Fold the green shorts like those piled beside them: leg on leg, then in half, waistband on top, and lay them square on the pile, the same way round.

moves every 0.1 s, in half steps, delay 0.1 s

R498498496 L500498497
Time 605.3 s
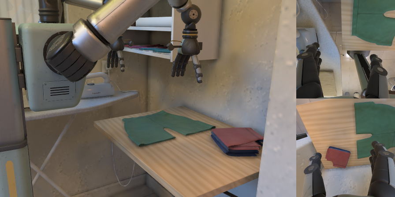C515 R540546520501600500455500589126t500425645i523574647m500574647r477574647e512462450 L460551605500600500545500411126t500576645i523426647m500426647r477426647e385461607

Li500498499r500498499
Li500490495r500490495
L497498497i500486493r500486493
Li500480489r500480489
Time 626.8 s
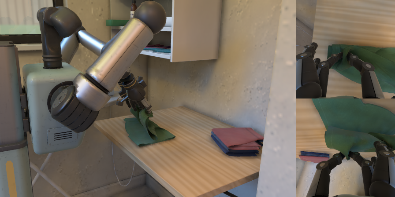C515 R498590541546582532446497584000t500491645i523578645m500509647r477578645e499492466 L488600587546585525550498413001t500509645i523422645m500490647r477422645e406509615

R472540480499504501500 L485522489
R477540484499504501500 L487522491
R478538485500504500500 L487522491
R482534487 L488520492499502501500e507518507
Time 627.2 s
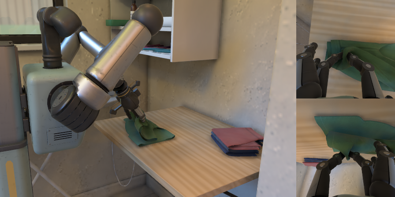C515 R493599538547583531449497586000t500491645i523578645m500509647r477578645e498495473 L485605585545586525550499413001t500509645i523422645m500490647r477422645e408510615

R488530489500502500500 L493516493e506528514
R491524492 L495512493e512550525
R494518495500502500500 L496510496e511568532
R497508497500502500500 Le507552522
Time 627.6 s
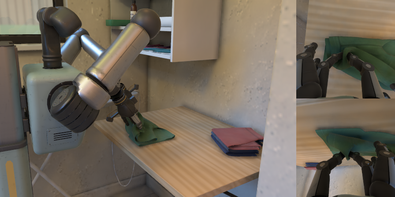C515 R490606536547583530450497587000t500491645i523578645m500509647r477578645e496497479 L483609583545586524549498413001t500509645i523422645m500490647r477422645e410516618

L497500500
R498498496
hold
hold
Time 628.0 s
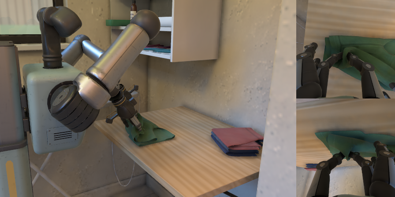C515 R489607536548583530451497587000t500491645i523578645m500509647r477578645e496498480 L483610584545586524549498413001t500509645i523422645m500490647r477422645e411523621

R501490499500500497500 L501494501
R504482501501500496500 L504490501501498499500
R507476504503500494500 L504486501503500497500
R509474505504500493500 L506484503503500497500e497486492
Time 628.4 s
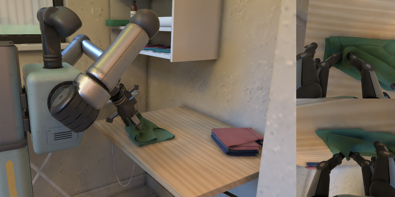C515 R490605536549582530451497587000t500491645i523578645m500509647r477578645e495497480 L483609584545586524550498413001t500509645i523422645m500490647r477422645e411522621

R510470507504498493500 L507482504504500496500e495480490
R513468507504498493500 L509480502504500496500e497482492
R517466508505500491500e488482486 L510482504504500496500e497484492
R519466512505500491500e475472485 L513482507504500496500e497482492
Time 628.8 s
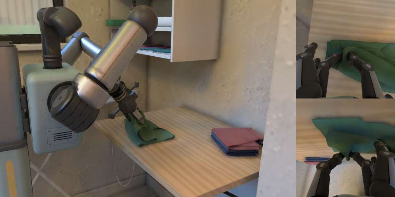C515 R492599538553578533450498587000t500491645i523578645m500509647r477578645e494495477 L485606585548584526549499413001t500509645i523422645m500490647r477422645e410519619

R520466513505498491500e470470483 L513482507503500494500e495484493
R523466513505498491500e480478484 L514482508504500493500e497484492
R529464516505498491500e494488483 L519482509504500493500e501482490
R535466518505498491500e504494484 L523482510504498493500
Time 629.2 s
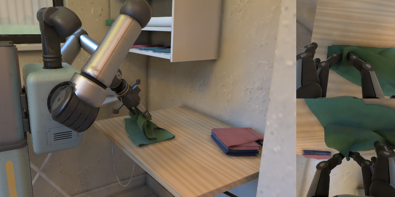C515 R497592541558573536449498586000t500491645i523578645m500509647r477578645e488489474 L488602587551581528550499413001t500509645i523422645m500490647r477422645e408515618

R538466521505498491500 L525484512504498493500
R539466522505498491500 L523486513505498494500
R539470522504498493500 L523486513507498493500
R540476521504498493500 L525488512505500491500
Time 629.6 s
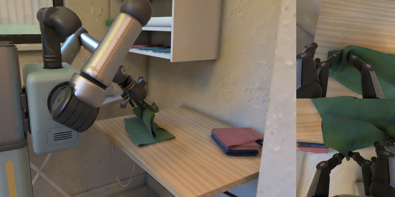C515 R506585547561568540448498585000t500491645i523578645m500509647r477578645e489488470 L494599590554578531551499414001t500509645i523422645m500490647r477422645e409513616

R540482521504496493500 L525494512504500493500
R539486522504496493500 L523496513503500494500
R539490522505498494500 L525498512504500496500
R538490521505498494500 L522498512504500496500
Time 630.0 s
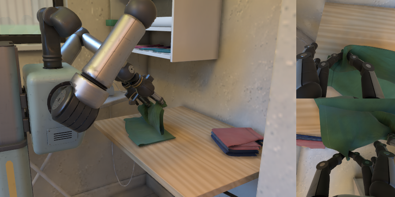C515 R515581552564564542446498584000t500491645i523578645m500509647r477578645e493489469 L499598594558574534551499414001t500509645i523422645m500490647r477422645e411513616

R538492518504498496500 L520500511503500494500
R535494518504498496500 L520498511503500494500
R533494517503498494500 L519498509504500496500
R530496517501498496500 L517498508504500496500
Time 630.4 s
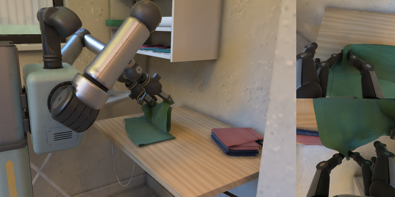C515 R523579557565561545445498583000t500491645i523578645m500509647r477578645e497492469 L504598597561571535551499414001t500509645i523422645m500490647r477422645e412515617

R527496514503498497500 L516498506e509514505
R525496512503498497500 L513498507501500499500e505514507
R522498512 L513498507501500496500
R517498508503498497500 L510498504
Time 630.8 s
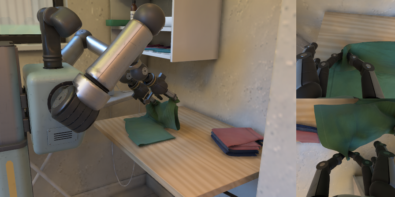C515 R530579561566558547443498582000t500491645i523578645m500509647r477578645e499494469 L508598599562569537551499414001t500509645i523422645m500490647r477422645e414516617

R509498502
hold
hold
hold
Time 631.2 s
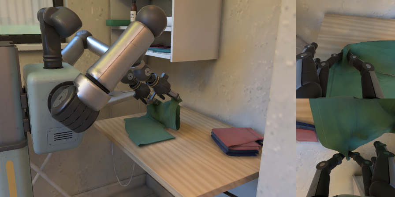C515 R532579562567557548443498582000t500491645i523578645m500509647r477578645e500495469 L510598600563568537551499414001t500509645i523422645m500490647r477422645e414517617

R500498497
hold
hold
hold
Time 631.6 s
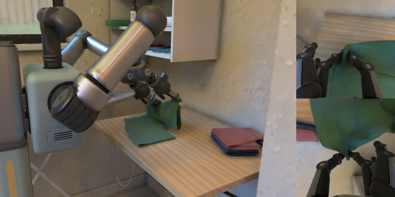C515 R532579562567557548443498582000t500491645i523578645m500509647r477578645e500495469 L510598600563568537551499414001t500509645i523422645m500490647r477422645e414517617

hold
hold
hold
hold
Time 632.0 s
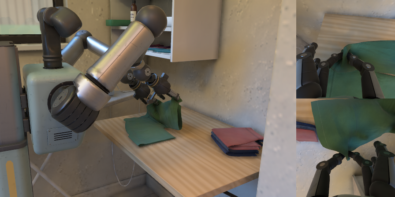C515 R532579562567557548443498582000t500491645i523578645m500509647r477578645e500495469 L510598600563568537551499414001t500509645i523422645m500490647r477422645e414517617

hold
hold
R497498497
R493498493500502500500 L496498496
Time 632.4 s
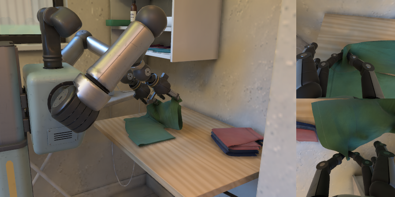C515 R532579562567557548443498582000t500491645i523578645m500509647r477578645e500495469 L510598600563568537551499414001t500509645i523422645m500490647r477422645e414517617

R487498491 L493498493
R481500488500502500500 L490498493
R477502484500502500500 L488498492501502499500
R475504483500504500500 L487500491
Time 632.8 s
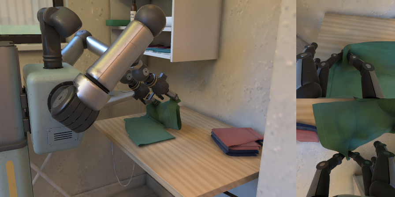C515 R530579561567557547444498583000t500491645i523578645m500509647r477578645e499495470 L509598599563568537551499414001t500509645i523422645m500490647r477422645e414517617

R474506481500504500500 L487500491
R471508481500504500500 L487500491
R472510480500504500500 L485500489
R469514480499504501500 L484502488501502499500
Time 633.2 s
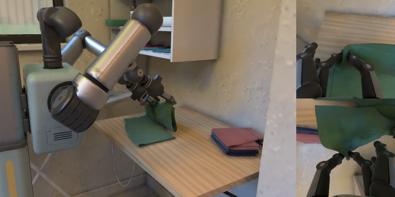C515 R524580558568557545446498584000t500491645i523578645m500509647r477578645e497494472 L506598598564567537550499414001t500509645i523422645m500490647r477422645e412516618

R468518479499504501500e482496519 L484504488
R468522479500504500500 L483506489
R469528477500504500500 L483508489501502501500
R469532477497504500500 L485510489
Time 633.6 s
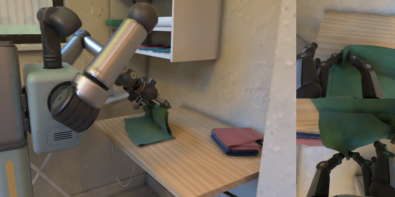C515 R518585554569558543448498585000t500491645i523578645m500509647r477578645e493493476 L502600596565567536550499413001t500509645i523422645m500490647r477422645e412516618

R472532480497504500500 L487512488
R474532481499504501500e483510530 L487512488
R478534482497504503500e473504529 L488510489
R480532484497504503500e476506529 L490510491
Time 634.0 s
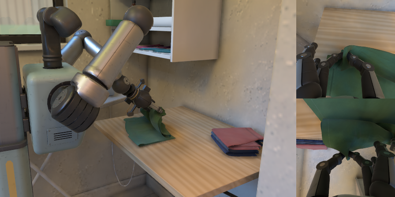C515 R512592550570559541450499587000t500491645i523578645m500509647r477578645e490495482 L499602594565567536549499413001t500509645i523422645m500490647r477422645e413517618

R481532485497504503500e487514529 L490510493
R482534487497504503500 L491510495
R487532488 L493508493
R488530489499502501500e511526521 L493508493
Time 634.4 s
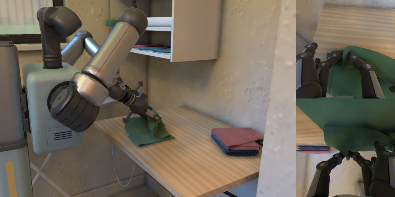C515 R508600547570561537453500588000t500491645i523578645m500509647r477578645e486497488 L497605593565567536549499413001t500509645i523422645m500490647r477422645e414517618

R490526491497504503500e515528519 L494508495
R493524493e515526516 L496506496
R494518495e513522512 L496504496
R495510493e512514505
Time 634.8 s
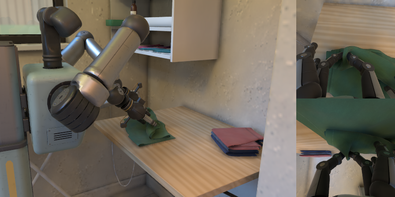C515 R506606546569563535455500589000t500491645i523578645m500509647r477578645e488502493 L496607592565567536549499413001t500509645i523422645m500490647r477422645e415518618

hold
hold
hold
Rt500525484i500502499m500459470r500502499
Rt500504495i500512494m500483489r500512494
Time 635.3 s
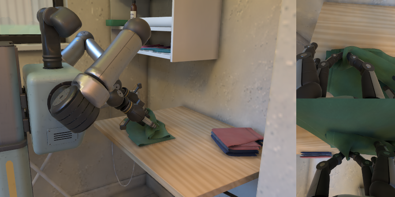C515 R505608545569563535455500589000t500491645i523578645m500509647r477578645e489504493 L496607592565567536549499413001t500509645i523422645m500490647r477422645e415518618

Rt500479500i500514492m500516499r500516491
Rt500470501i500520486m500529500r500519488
Rt500468501i500515489m500534501r500515489
Rt500481500i500511492m500520500r500509493
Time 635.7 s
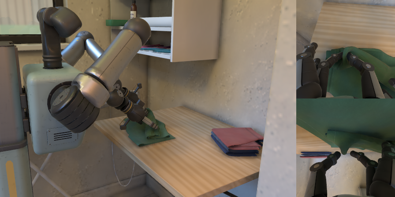C515 R506607545569563535455500589036t500472645i523595635m500526647r477596635e489504493 L496607592565567536549499413001t500509645i523422645m500490647r477422645e415518618

Rt500493500m500507500r500505496
Rt500499500
Ri500501499m500499500
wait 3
R497498497500500503500
R494494495497500506500e497486489
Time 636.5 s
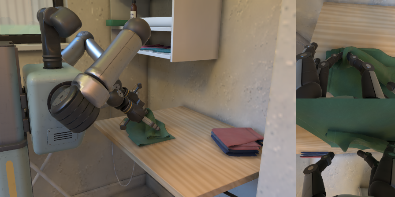C515 R505607545569563535455500589060t500460645i523601631m500538647r477603629e489504493 L496607592565567536549499413001t500509645i523422645m500490647r477422645e415518618

R490490491496500507500e492476482
R487486488496500510500e495474476
R485486486495500512500e506478470
R488484486495500512500
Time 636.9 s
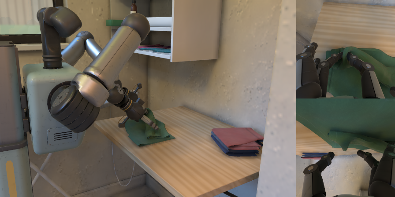C515 R504606544566567534455500589060t500460645i523601631m500538647r477603629e488499490 L496607592565567536549499413001t500509645i523422645m500490647r477422645e416518618

R491482486493500513500
R494478486493500513500
R497476486493500513500
R499474486494500516500
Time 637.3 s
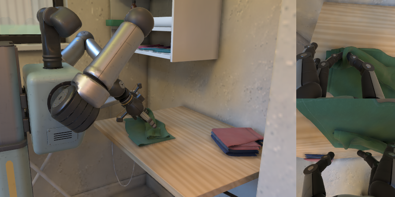C515 R502602541559575530455500589060t500460645i523601631m500538647r477603629e491496482 L496608592565567536549499413001t500509645i523422645m500490647r477422645e416518618

R501472484494502516500
R502472483493500513500
R502474483495500512500
R504474481495500512500
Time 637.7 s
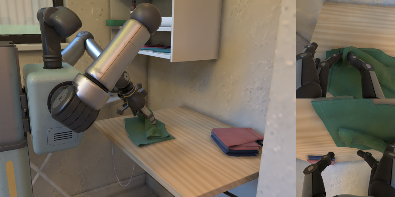C515 R502597538551582526455500589060t500460645i523601631m500538647r477603629e497493471 L496607592565567536549499413001t500509645i523422645m500490647r477422645e415518618

R505474483493500510500
R505476483495500509500
R506480484496500507500
R505482486497500506500e503494473
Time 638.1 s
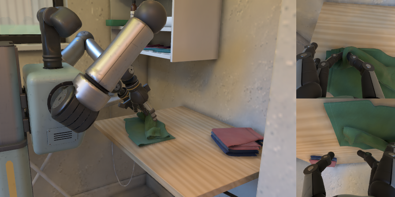C515 R503592535544587523455500589060t500460645i523601631m500538647r477603629e500492462 L496607592565567536549499413001t500509645i523422645m500490647r477422645e415518618

R504486490499500504500
hold
hold
hold
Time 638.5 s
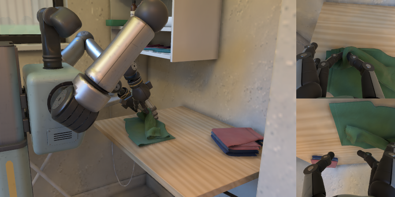C515 R504589533542588522454500589060t500460645i523601631m500538647r477603629e501491458 L496607592565567536549499413001t500509645i523422645m500490647r477422645e415518618

hold
hold
hold
R500500497
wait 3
Rt500498500i500501499m500501500r500498501
Rt500489503i500494505m500510503r500492507
Rt500479503i500484511m500521503r500482512
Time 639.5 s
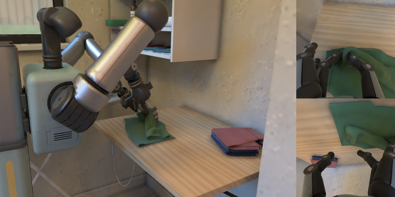C515 R504590533542588522455500589060t500460645i523601631m500538647r477602630e501491458 L496607592565567536549499413001t500509645i523422645m500490647r477422645e415518618

Rt500470500i500478513m500531500r500476515
Rt500473497i500482509m500522498r500479511
Rm500516497
Rt500490497i500497500
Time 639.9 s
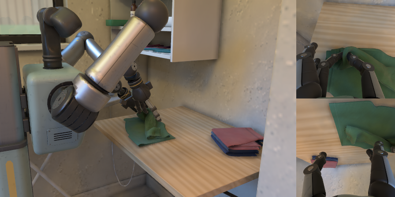C515 R504590533542588522455500589115t500434647i523579646m500567649r477580644e501491458 L496607592565567536549499413001t500509645i523422645m500490647r477422645e415518618

Rt500495499i500499500m500504499r500498501
Rt500498499i500499500
Rt500499500 Lt500487494m500518491
Lt500506503i500501500m500501500r500501500
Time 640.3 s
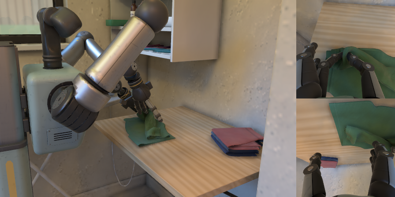C515 R504590533542588522455500589126t500425645i523574647m500574647r477574646e501491458 L496607592565567536549499413001t500509645i523422645m500490647r477422645e415518618

Lt500536507i500502501m500474506r500502501
Lt500557503i500503501m500454504r500503501
Lt500553499m500451500
Lt500538494i500502501m500466497r500502501
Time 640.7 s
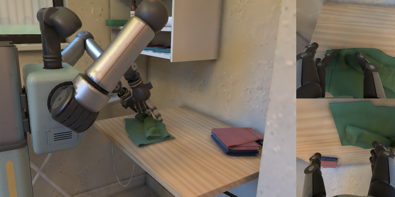C515 R504590533542588522455500589126t500424645i523574647m500574647r477574646e501491458 L496607592565567536549499413068t500545653i523425646m500459653r477425646e415518618

Lt500523493m500478495
Lm500485495
hold
Lm500495498
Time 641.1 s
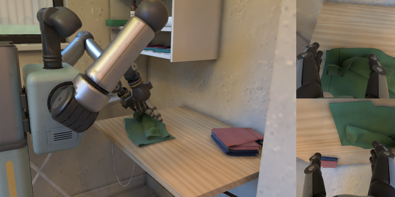C515 R504590533542588522455500589126t500424645i523574647m500574647r477574646e501491458 L496607592565567536549499413126t500573646i523426647m500429648r477426647e415518618

hold
hold
hold
hold
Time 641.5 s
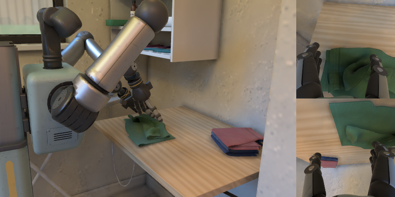C515 R504590533542588522455500589126t500424645i523574647m500574647r477574646e501491458 L496607592565567536549499413126t500575645i523426647m500426646r477426647e415518618

hold
hold
hold
hold
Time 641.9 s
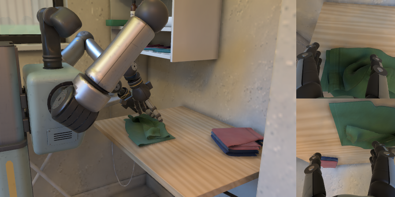C515 R504590533542588522455500589126t500424645i523574647m500574647r477574646e501491458 L496607592565567536549499413126t500576645i523426647m500426646r477426647e415518618

hold
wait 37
R500498500496496502500t500502500i500498500m500498500r500498500 L501498496t500498500i500502500m500503500r500502500
R501498501492490503500t500506500i500494500m500495500r500494500 L503498497499500501500t500495500i500505500m500506500r500505500
R504498501489484506500t500509500i500491500m500492500r500491500 L504498496499498504500t500495500i500505500r500505500
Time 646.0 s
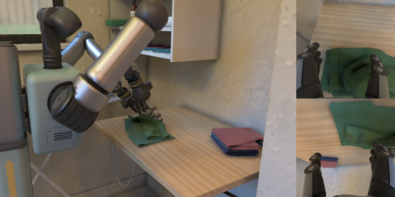C515 R504589533541589521454501589126t500425645i523573647m500573647r477574647e501491458 L496607592565567536549499413126t500575645i523427647m500427647r477427647e416518618

R506498503489482506500t500510500i500490500m500490500r500490500 L504498496497498506500t500496500i500504500m500505500r500504500
R506498503489480506500t500510500i500490500m500490500r500490500 L505496494497498506500t500496500i500504500m500504500r500504500
R504498504486478506500t500508500i500490500m500490500r500490500 L504496496497498506500i500504500r500504500
R504498504485478508500t500507500i500489500m500490500r500489500 L504496496497498506500t500497500
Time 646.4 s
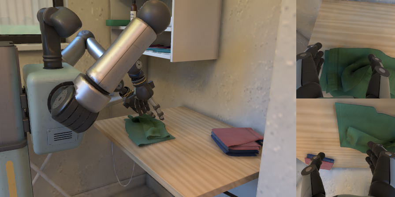C515 R505590534535592518442506581108t500436646i523561647m500562647r477562647e502493458 L497608591562570535550500413117t500569645i523433647m500434647r477433647e417517616

R505498507485476511500t500506500i500489500m500490500r500489500 L507498495497498506500t500498500i500501500m500502500r500501500
R505500507485474511500t500506500i500489500m500489500r500489500 L507498495498498509500t500488502i500506501m500507501r500506501
R506500505486474509500t500507499i500490500m500490500r500489500 L508498494498496509500t500499500i500500499m500499500r500500499
R507500507488472510500t500508499i500495500m500496500r500495500e499502510 L508496494496496507500t500495501i500503501m500502501r500503501
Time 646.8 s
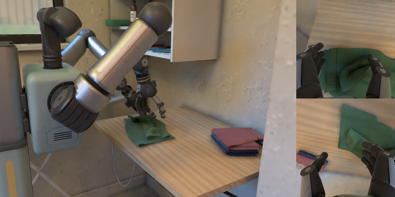C515 R506590536525596512428511569089t500443646i523548647m500549647r477549647e504494459 L499608591557574535551501414109t500565646i523437647m500438647r477437647e419515615

R507500507488472510500t500509500i500496500m500496500r500496500 L507496495496498507500t500504498i500497499m500497499r500497499
R505500507489470512500t500509500m500496500 L507498495498500509500t500503499
R505500507491472513500t500502500i500497500m500497500r500497500 L507498495498500509500e511504497
R506500505492472514500t500512499i500491499m500492499r500491499 L510498495496498507500r500499500
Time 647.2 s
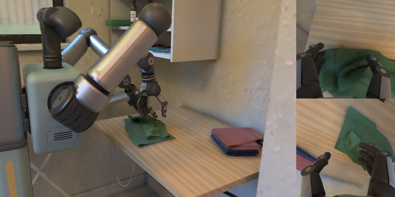C515 R507590537516599507414510550073t500452645i523542647m500543647r477542647e503494461 L500608590552578534553502415109t500564646i523437647m500437647r477437647e421514613

R505502507493472513500t500500499i500499500m500499500r500499500 L508498497496498507500
R505504507493472513500t500502500i500502500 L507500495498500509500
R505506507495472514500t500499500 L507502495498500509500
R505510507496474513500t500501500i500502500r500502500 L508504497496498507500
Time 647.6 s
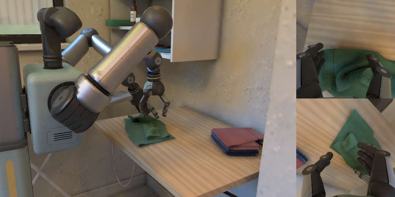C515 R508591539504600503405503530066t500456645i523539647m500540647r477539647e504496464 L502608590547582532553503415111t500565645i523436646m500436646r477436647e423514612

R505512507498476514500 L508502497496498507500
R503512506498476514500 L507502495496500507500
R502512507498478514500 L507502495496500507500
R502514507499478513500 L506504497496500507500
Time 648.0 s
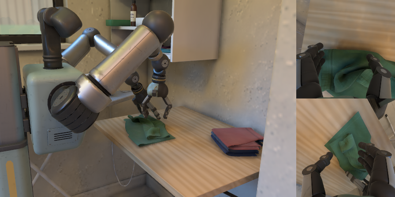C515 R509594541493600500401493511066t500457645i523541647m500541647r477541647e506499467 L504609589542586530554504416112t500565645i523436646m500436646r477436647e425514611

R503516506499480513500 L506504497497500506500
R502514504500482511500 L506502497497498506500
R502514504500482511500 L506502497497498506500
R500512503500484511500 L506502497499500504500
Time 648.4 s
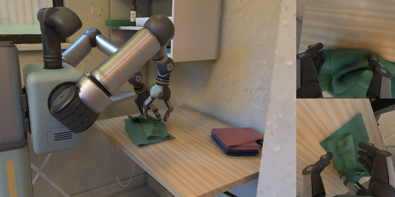C515 R510597543484599497401484496066t500457645i523541647m500541647r477541647e507502471 L506610589537588528554504416112t500565645i523436646m500436646r477436647e428514610

R500510503502488510500 L504502498499500504500
R500508503503488508500 L503502497499500504500
R500508503502490507500 L503502497499500504500
hold
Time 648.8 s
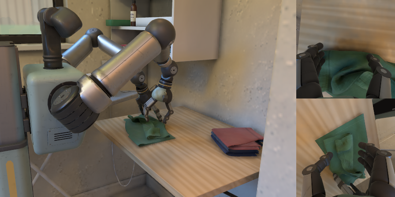C515 R510600544477597496404476485066t500457645i523541647m500541647r477541647e508505473 L507611589534590527554505416112t500565645i523436646m500436646r477436647e430514609

hold
R500498497501500501500
hold
hold
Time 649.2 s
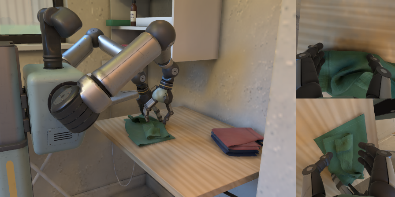C515 R510600545475597495405474483066t500457645i523541647m500541647r477541647e508506474 L507611589533591527554505416112t500565645i523436646m500436646r477436647e430514609

L499504499
L499508499
L500510497
L500512497
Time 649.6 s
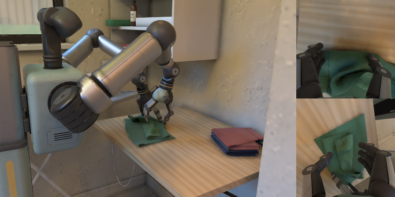C515 R510601545474597496405474483066t500457645i523541647m500541647r477541647e508506474 L507613589533591527554505416112t500565645i523436646m500436646r477436647e430514609

L499512499
L499510499
L497506497
L499504499
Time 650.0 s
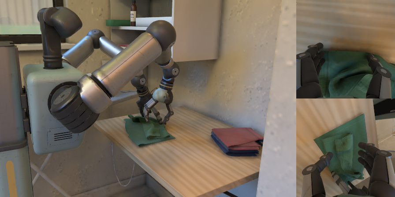C515 R510601545474597496405474483066t500457645i523541647m500541647r477541647e508506474 L507615589533590527554505416112t500565645i523436646m500436646r477436647e431516609

L499502499
L499500499
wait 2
L499502499t500500499
hold
